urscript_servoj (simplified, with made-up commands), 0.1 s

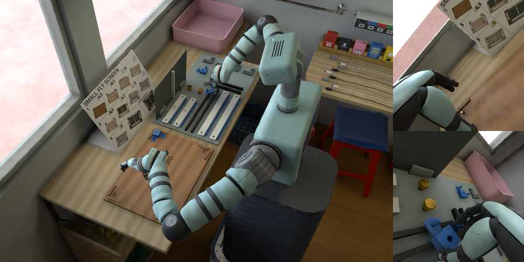R joints 87 76 -118 113 67 -80 156, 443 -398 81, 0 -2 -100, 56 -83 1, 34, tips 15 9 105, 18 64 105, 4 47 106. L joints 44 64 -49 114 54 -75 84, 516 252 131, 10 -1 -99, -99 0 -10, 81, tips 13 10 103, 18 -89 104, 3 -90 105. Torso joints 289. Base. Camera -74 952 1384, 28 -60 -75, -91 -41 0
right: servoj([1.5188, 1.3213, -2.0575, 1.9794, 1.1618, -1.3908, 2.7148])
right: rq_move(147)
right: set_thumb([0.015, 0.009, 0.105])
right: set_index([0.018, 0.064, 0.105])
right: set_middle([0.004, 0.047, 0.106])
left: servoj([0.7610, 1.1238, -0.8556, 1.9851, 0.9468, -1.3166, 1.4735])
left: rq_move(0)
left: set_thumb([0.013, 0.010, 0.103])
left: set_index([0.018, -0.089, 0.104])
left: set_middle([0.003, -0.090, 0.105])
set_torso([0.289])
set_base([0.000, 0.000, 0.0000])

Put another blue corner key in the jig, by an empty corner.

right: servoj([1.5302, 1.2709, -2.0509, 2.1028, 1.1139, -1.4561, 2.7624])
right: rq_move(193)
right: set_thumb([0.012, 0.027, 0.103])
right: set_index([0.017, 0.056, 0.104])
right: set_middle([0.004, 0.039, 0.102])
left: servoj([0.7632, 1.1263, -0.8540, 1.9878, 0.9514, -1.3195, 1.4744])
set_torso([0.287])
